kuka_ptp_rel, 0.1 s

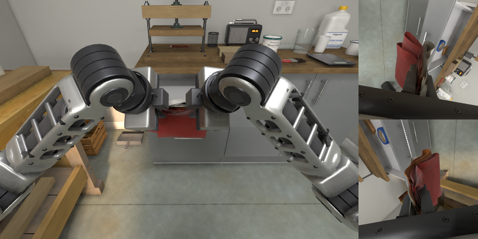R joints 57 17 -43 121 31 -104 -35, 485 -36 248, 70 25 -68, -70 -1 -72, 10. L joints 59 20 -45 122 34 -103 -32, 485 45 247, 70 -24 -68, 70 0 72, 10. Torso joints 342. Base. Head 0 35. Camera 129 0 472, 82 0 -57, 0 -100 0

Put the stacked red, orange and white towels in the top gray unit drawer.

R: PTP_REL {A1 0.00, A2 -0.01, A3 -0.01, A4 -0.05, A5 0.00, A6 0.03, A7 -0.02}
R: GRIP(5.5)
L: GRIP(4.8)
SET_base({forward 18.5, left 0.0, turn_left -0.05})
